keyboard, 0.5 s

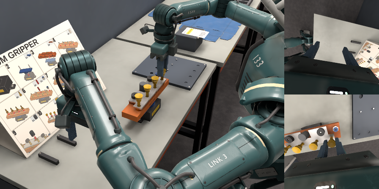R 72 578 915, 0 100 0, 46 0 89, 24. L -134 527 517, -2 100 -1, -88 -1 48, 76. Base. Camera 699, 0 60 80, 100 0 0

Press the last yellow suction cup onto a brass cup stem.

R> r4 z15
